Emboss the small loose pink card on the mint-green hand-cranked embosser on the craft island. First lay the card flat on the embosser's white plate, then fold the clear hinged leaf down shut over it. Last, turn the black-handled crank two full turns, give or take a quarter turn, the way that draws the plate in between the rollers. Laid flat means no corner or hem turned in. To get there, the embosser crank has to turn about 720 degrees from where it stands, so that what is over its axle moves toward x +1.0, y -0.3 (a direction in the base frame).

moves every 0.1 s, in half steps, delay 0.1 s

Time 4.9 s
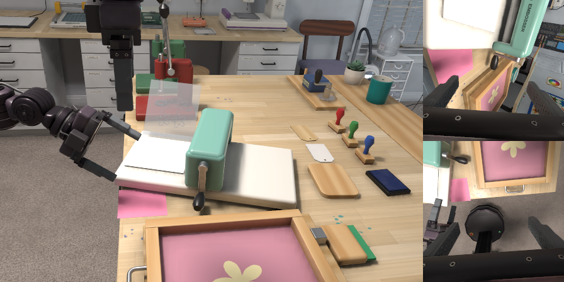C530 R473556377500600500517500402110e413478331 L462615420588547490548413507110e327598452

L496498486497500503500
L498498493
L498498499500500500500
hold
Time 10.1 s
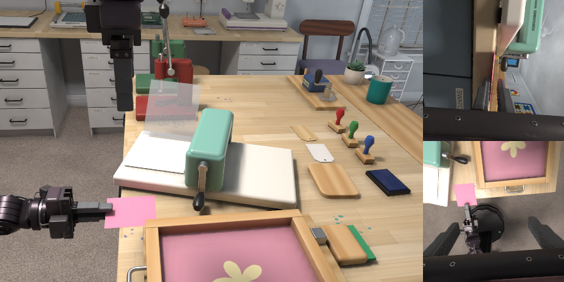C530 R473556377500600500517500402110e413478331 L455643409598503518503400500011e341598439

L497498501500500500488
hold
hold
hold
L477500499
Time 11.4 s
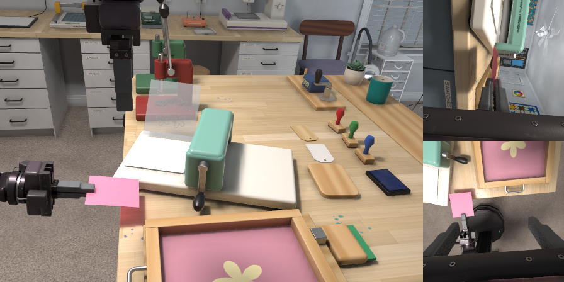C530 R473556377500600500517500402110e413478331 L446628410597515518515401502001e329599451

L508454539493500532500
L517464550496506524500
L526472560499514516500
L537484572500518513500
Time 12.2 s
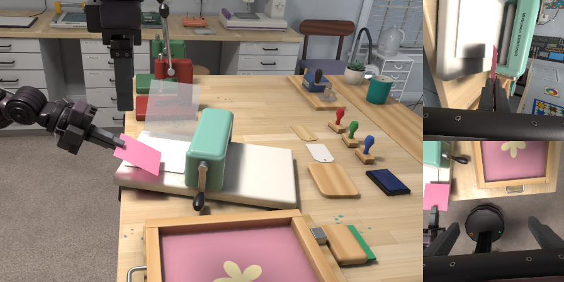C530 R473556377500600500517500402110e413478331 L456616434590543504543410501001e330594477

L538504572499518508500
L526510560499514508500
L516518546499510504500e519488525
L510522533499506502500
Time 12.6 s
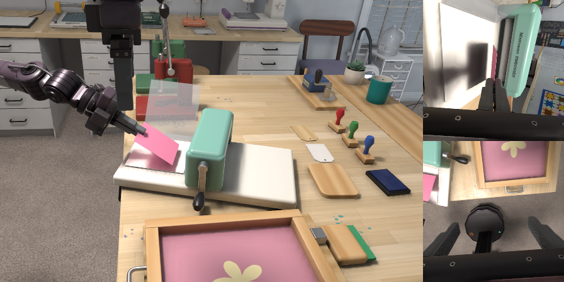C530 R473556377500600500517500402110e413478330 L466617452587549491549413495001e333589487

L504520525500502500520
L501510511
L497504501
hold
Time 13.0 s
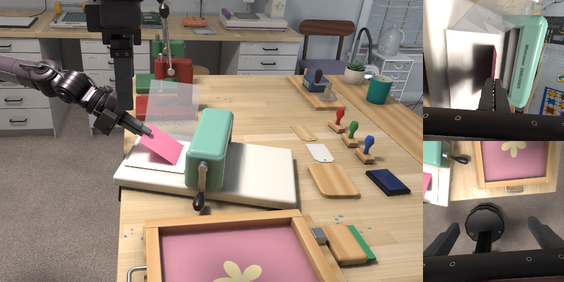C530 R473556377500600500517500402110e413478330 L468621459586549488549413494001e333588490

hold
hold
L496500499
L487512500
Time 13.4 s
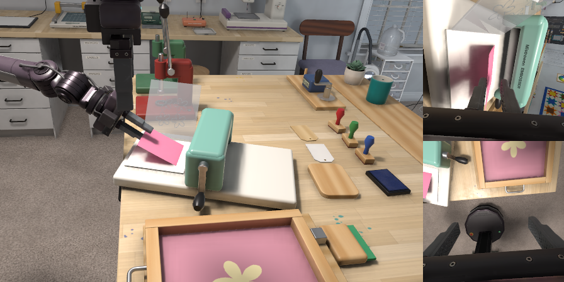C530 R473556377500600500517500402110e413478331 L468622458586550488549413494021e333588490

L478524501
L472530501
L472528501
L470518502
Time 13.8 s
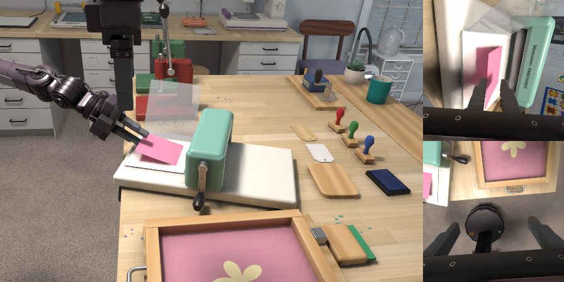C530 R473556377500600500517500402110e413478331 L465625459586550488549413494021e330588490

L469506504
L480500502
hold
hold
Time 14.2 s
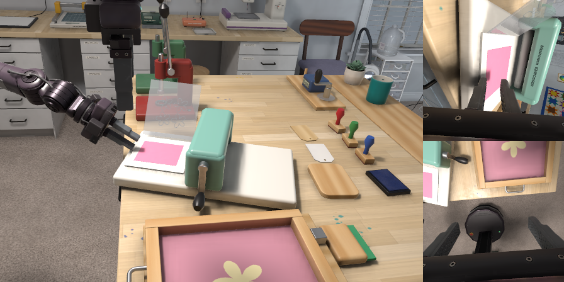C530 R473556377500600500517500402110e413478331 L459629460586550488549413494021e325587490

hold
hold
hold
L497498497
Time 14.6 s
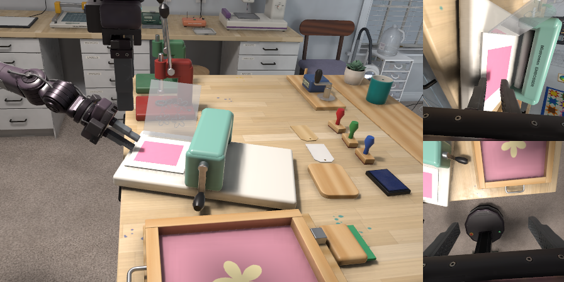C530 R473556377500600500517500402110e413478331 L459629459586550488549413494021e325587490

hold
L499498497
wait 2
L483490513484490503532
L466480531466480505500e468490506
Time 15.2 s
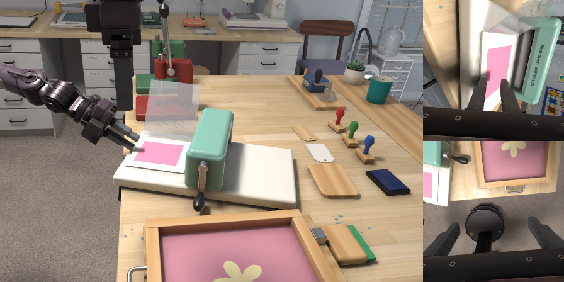C530 R473556377500600500517500402110e413478331 L459629459586550488549413494021e325587490

L463474540458476507500e461486508
L468474544454474505500e468490502
L481472550451470506500e478496497
L494472553451470506500e490512480
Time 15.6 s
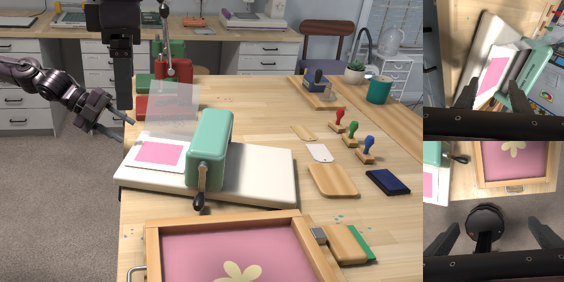C530 R473556377500600500517500402110e413478330 L452624467586550488551419528053e317584491

L504470554451472506500e505532449
L508472556451472506500e520544429
L510470556454472505500e539544425
L511470555456474506500e564546406
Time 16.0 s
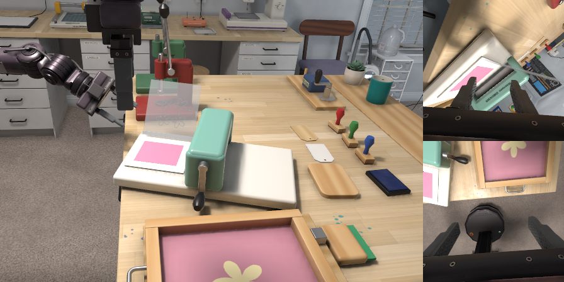C530 R473556377500600500517500402110e413478331 L453618480586550489544440567053e316590482

L511470555456474506500e606546371
L511472553456474506500e646528358
L523482531466482505500e639502398
L541490510482490504500e601488452
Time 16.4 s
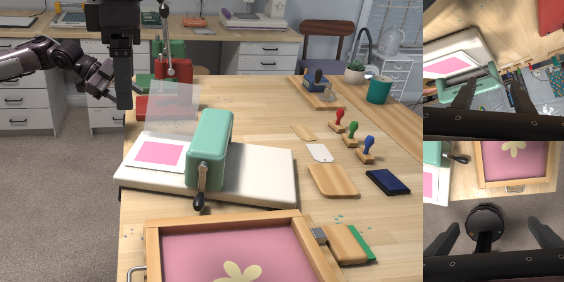C530 R473556377500600500517500402110e413478331 L455612492586550489531465588053e338599456

L546494503e569488479
L540494499500498500500e546490490
L526496498
L508498496500500500500
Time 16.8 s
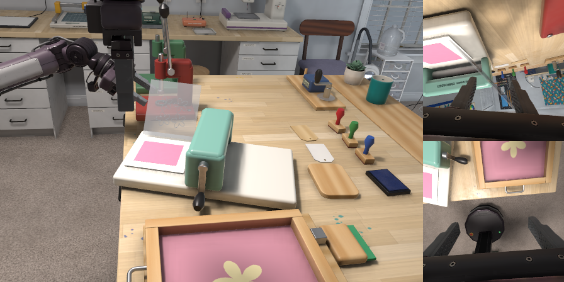C530 R473556377500600500517500402110e413478330 L465611494586550489526478594053e354596448

L498496499
hold
hold
hold
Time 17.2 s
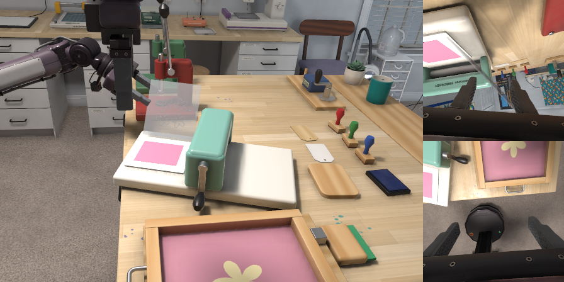C530 R473556377500600500517500402110e413478330 L466610494586550488526478594053e355596448

L497488478507504498500
L494478456516508497500
L491474433524514498500
L490476418528516497500e455508478
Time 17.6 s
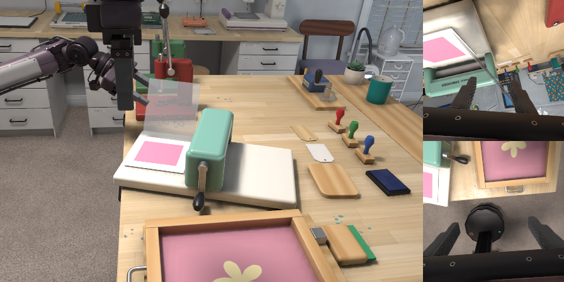C530 R473556377500600500517500402110e413478330 L466608488586550489529470591053e353596445

L491488410529518495500e439508485
L489504409529518495500e434508494
L489520416529518495500e436506497
L491534421529518495500
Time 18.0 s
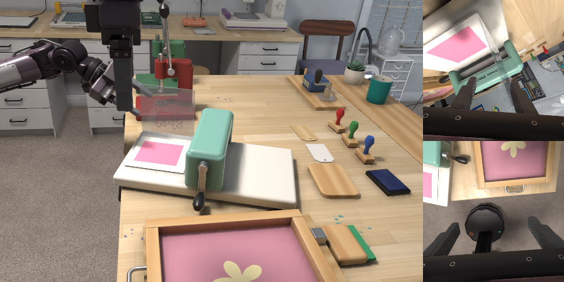C530 R473556377500600500517500402110e413478330 L464607468586550489540450577053e340598441

L492542432529516495500
L492548442527514496500
L494552456522514497500
L495550465520512496500
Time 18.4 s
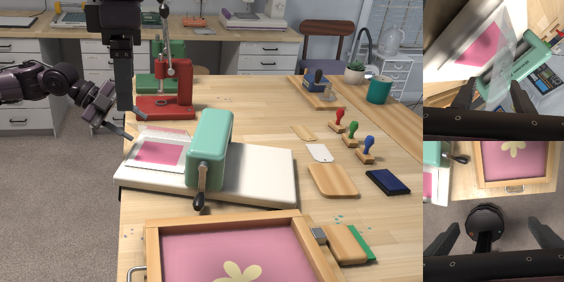C530 R473556377500600500517500402110e413478331 L463617454586550489546434559053e329598441

L496538475518510496500
L495526484516510497500
L486510491511508499500
L473500497506504500500
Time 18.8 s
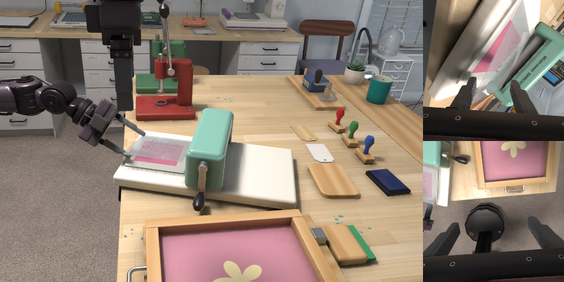C530 R473556377500600500517500402110e413478331 L462624449586550489549427547053e325598443

L464496500
L463496504
L475498504
hold
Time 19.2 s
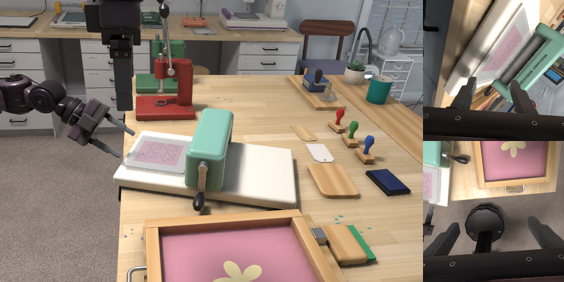C530 R473556377500600500517500402110e413478331 L455624449586550489549425544053e319597443

hold
hold
L498498499
hold
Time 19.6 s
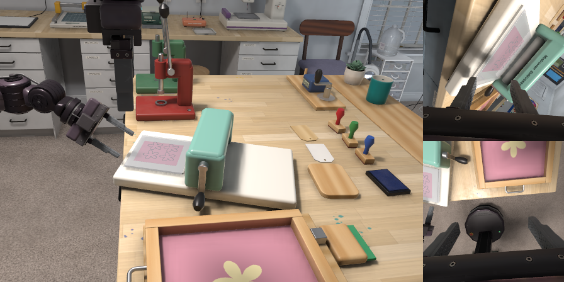C530 R473556377500600500517500402110e413478331 L455625450586550489549425544053e318597443

hold
L496498501
Le503500510
hold
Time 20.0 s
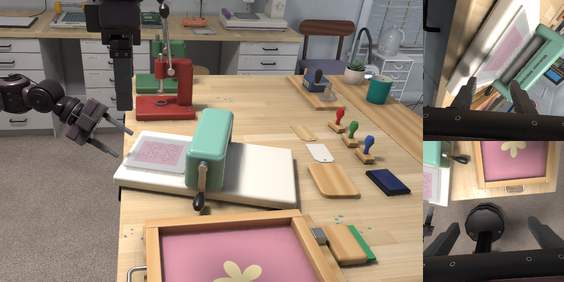C530 R473556377500600500517500402110e413478331 L455624449586550489549425544053e318597443

hold
hold
R501518509498490493460 L497476508505504504460
R505540523496478486460 L499450516508506507460
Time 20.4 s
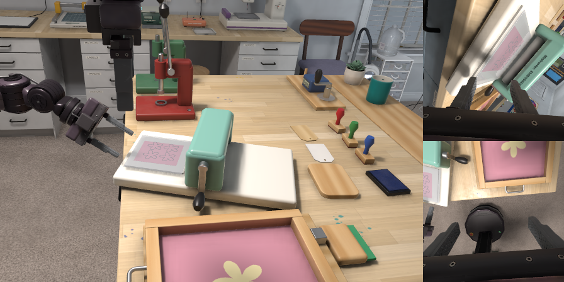C530 R473557377501600500518500402110e413478331 L454624450585551488550425544053e318597444

R509560535494468481460 L500428523511508510460
R513574543493462477500 L504414527513510513500
R515582549495458473500e528540512 L518410527516512516460
R517584550495456473460e532550511 L536418525519514519472
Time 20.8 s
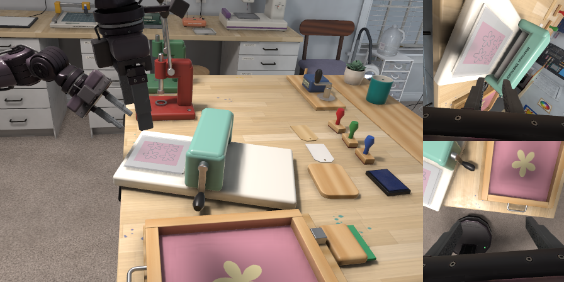C530 R476571385516599497542490410095e416482332 L455607455580559488559426533021e325598448

R517584548493456472460e530552517 L563444513520514522500
R515584548493456472471e525546526 L587470500520514522500
R515582548493456472500 L596490491517514519500
R515580548493456472500e524558521 L596502486516512516500
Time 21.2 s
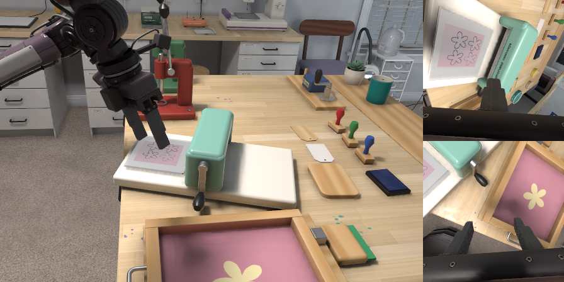C530 R480590396537593501566475430057e422492336 L472597457569572490573433516000e355596449

R517580542495454471500e528580503 L594508486514512513500
R524582534495454471500e526592492 L595510488514512513500
R532584524493456472500e520598486 L596510486514510513500
R537584515493456472500e515598482 L589510486515508512500
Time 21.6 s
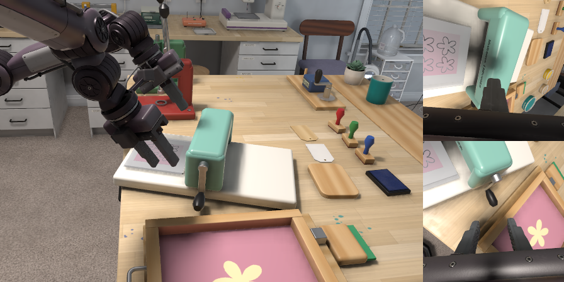C530 R485609406553584512579456457044e427507337 L493599455559581492581441502000e376585459

R540578505493458472500e505592474 L567508491512508508500
R540572499494460475500e500582477 L542508493506506506500
R531554496496468480500e496568482 L518526496
R520534496497478484500e494548485 L501544498
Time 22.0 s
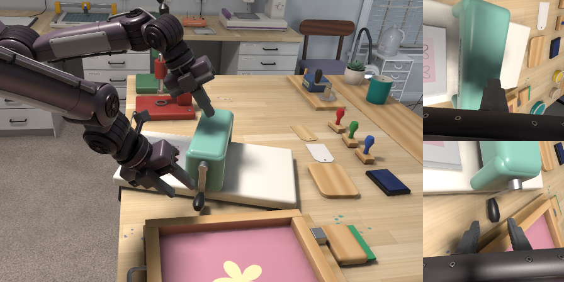C530 R494626408562574526578440484044e429526333 L507602453552585496585447493000e391571463

R511514498 L491544501
R503504499 L490532503
L491526501
R498498499 L500504500500500500510
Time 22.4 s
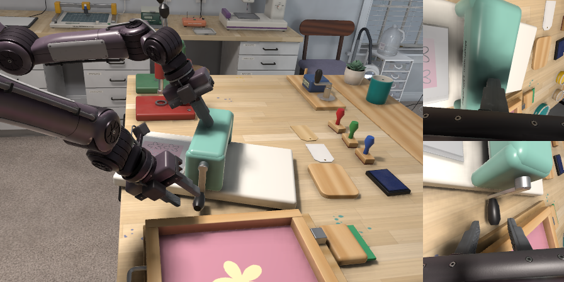C530 R496629408564571529576436490044e428532331 L507608453553585496585447494000e390572464

L498500499500500500505
L496498499
hold
hold
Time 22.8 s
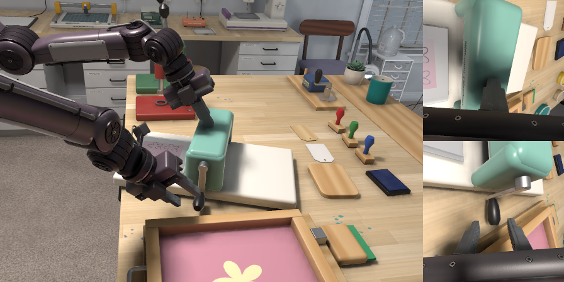C530 R497629407564571529576436490044e428532331 L507609453553585496585447494000e390572464

R509508503500500500494 L494508500
R520522509 L494510500
R525530513 L496514501
R528530512 L496518501
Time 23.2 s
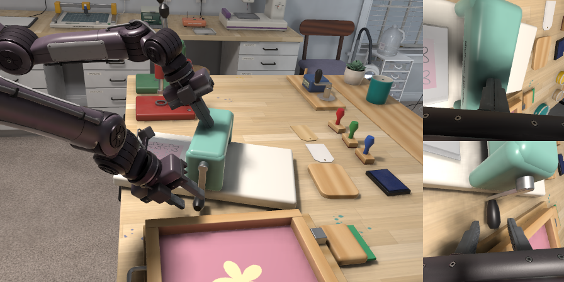C530 R500633409564571529576436490039e428534333 L507609453553584496584446494000e390572464

R526526511 L496520501
R520520509 L496524501
R511510504
hold
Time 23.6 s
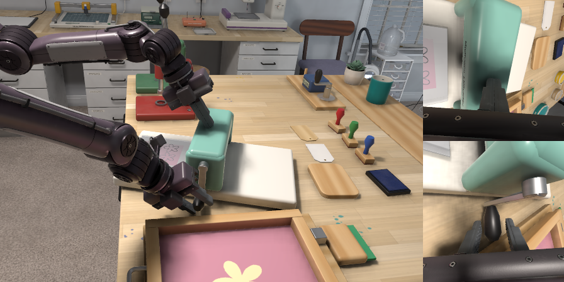C530 R505638411564571529576436490038e427540340 L507609453554584496584446493000e389572464

hold
R499500502500498500482
hold
hold
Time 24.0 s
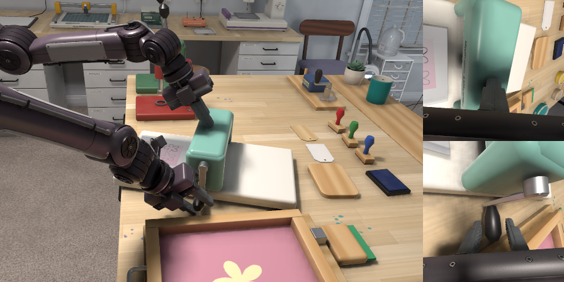C530 R505638411564571530576436490038e427541340 L507609453554584496584446493000e390572464

hold
hold
hold
hold
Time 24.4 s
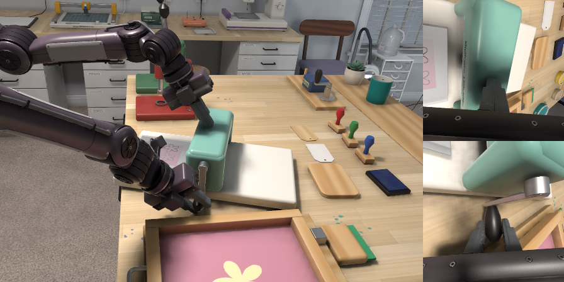C530 R505638411564571530576436490025e427541340 L507609453554584496584446493000e390572464

hold
R500498500500500500494
R496498501
R473498504
R447496507e503488486
R438488508e504480482
R438478508498500499500
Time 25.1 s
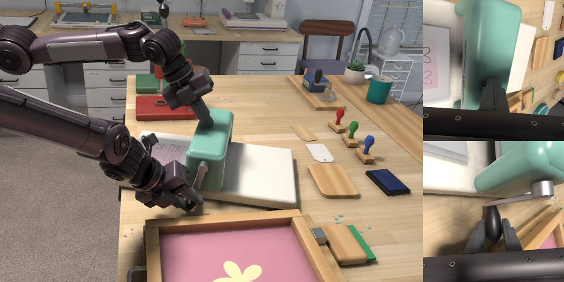C530 R499637412564571530576436490026e427539338 L507609453554584496584446493000e390572464

R449466506
R460456505
R476444502
R494432500e502462482
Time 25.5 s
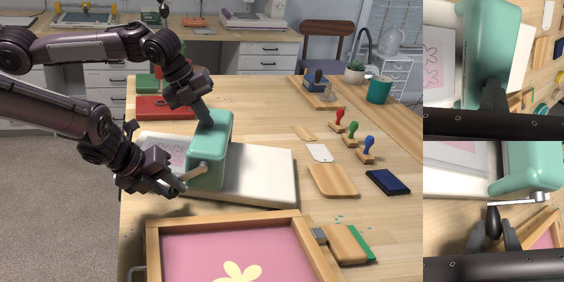C530 R489629413563572529577437490026e428534333 L507609453554584496584446493000e390573464

R516426497e503458484
R538420494e501460490
R562422492e500468494 L496524501
R580430489e500474500
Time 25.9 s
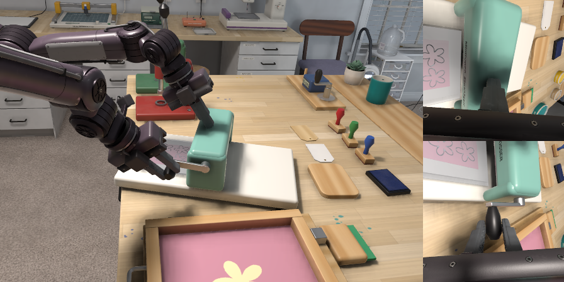C530 R488615413560574530579439492026e428526329 L507609453555583496583445494000e390572464

R582446490e502484507
R580466487500502494504e504490514 L492524499
R576482488
R572488489
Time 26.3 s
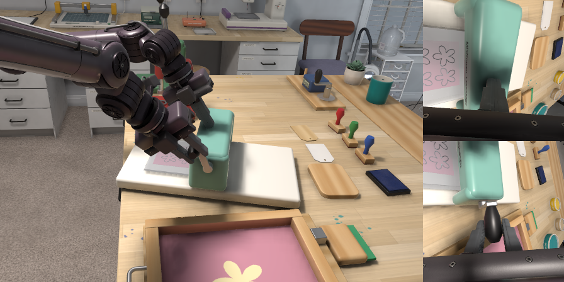C530 R503605411563572530577437490026e428521330 L507609453555584496583445494000e390572464

R567498489
R565510489 L493524502
R556524490
R550536490
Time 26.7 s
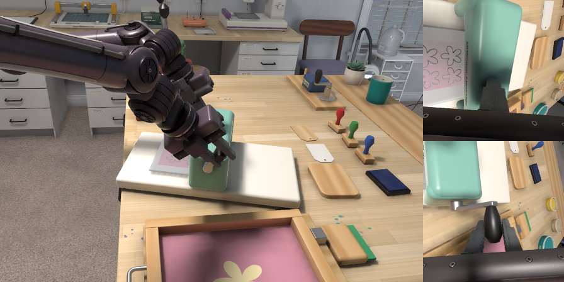C530 R516606410563572530577437490026e429524335 L507609453555584496583445493000e390572464

R539552490
R529564491
R511574491
R494580494
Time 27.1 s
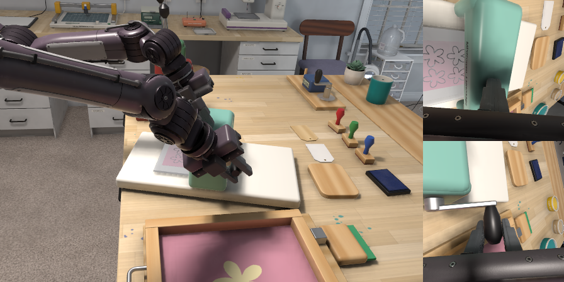C530 R525615409565570530575435489026e429532342 L507609453555584496583445493000e390572464

R475584498e488548528
R458584500e489542519
R439572504
R426562506
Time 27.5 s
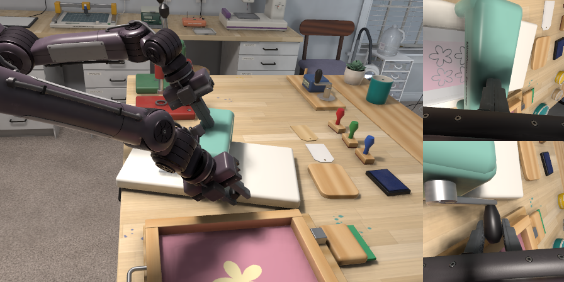C530 R524630409566570529575434489026e427541348 L507609453554584496584446493000e389573464

R410556509
R409540511
R407530512 L496524501
R404522514e502496475
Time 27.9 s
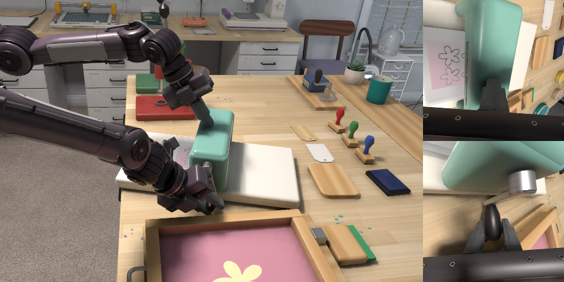C530 R510638410565570529575435489026e426544342 L507609453554584496584446493000e389573464

R411510514
R417500514
R426482513 L494524500
R432464513
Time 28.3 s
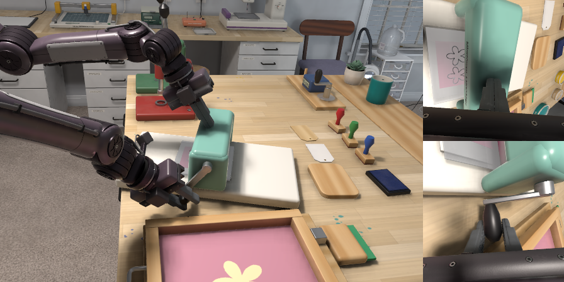C530 R498636411566569528574434488026e427540336 L507609453554584496584446493000e389573464

R443450512e504464476
R456436512e504458482
R471422509
R489410509
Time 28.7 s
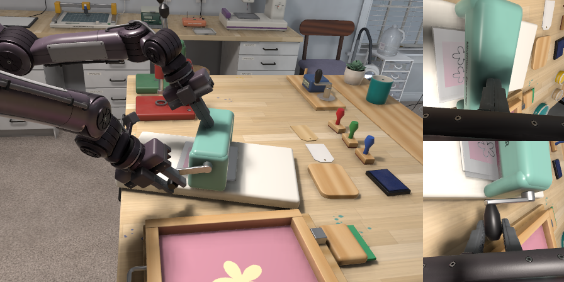C530 R490624412564571528576436490026e428533330 L507609453554584496584446493000e389573464

R513410505
R537416502e501462496
R562426498
R582442495
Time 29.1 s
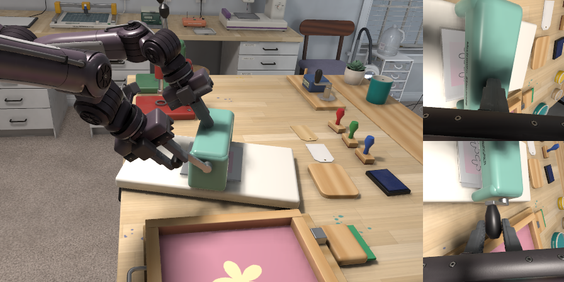C530 R492608412561573529578438492026e428524326 L507609453555584496583445493000e389573464

R592466491
R591486489
R587504488
R584518489e505520542
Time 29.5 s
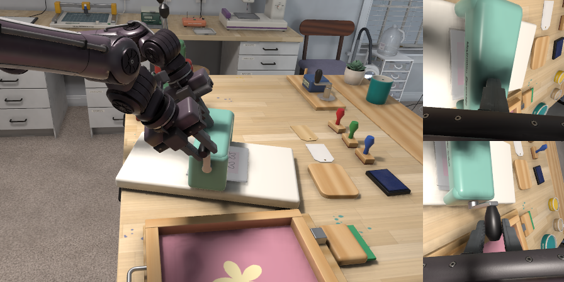C530 R505603411562573530578438491026e428523329 L507609453555584496583445493000e390572464

R572534489
R563546490
R550560490
R537572492 L496524501
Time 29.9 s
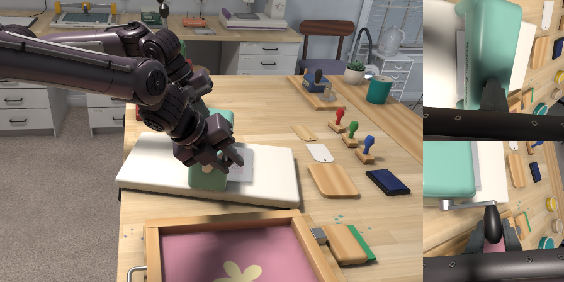C530 R521610409564571530576436490026e429528337 L507609453555584496583445494000e390572464

R519582494
R501590496
R480594497
R458594500
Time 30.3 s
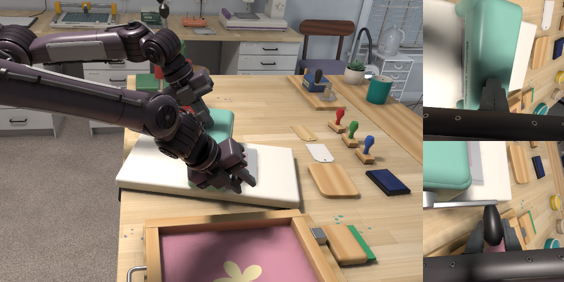C530 R527620409565569530575434489026e427539346 L507609453554584496584446493000e390572464

R433588504
R412570510e498518474
R409544513
R414530517
